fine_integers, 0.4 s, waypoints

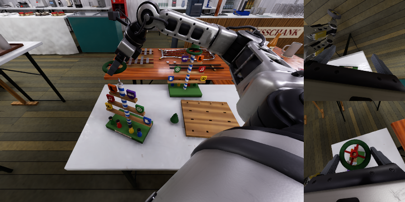R 518 -189 377, 45 47 -76, 74 -68 1, 95. L 301 356 254, 7 -25 -97, 97 26 0, 110. Base. Head -38 45. Camera 104 -49 590, 56 -43 -71, -61 -79 0
51794,-18924,37740,-24904,-10993,-9247,9474,30121,35602,25353,17759,23205,-2318,11000,0,0,0,-6583,7866

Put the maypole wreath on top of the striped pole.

48555,-16313,36899,-23526,-12828,-8567,8489,30135,35590,25364,17758,23206,-2314,11000,1,-6,-3,-6586,7866
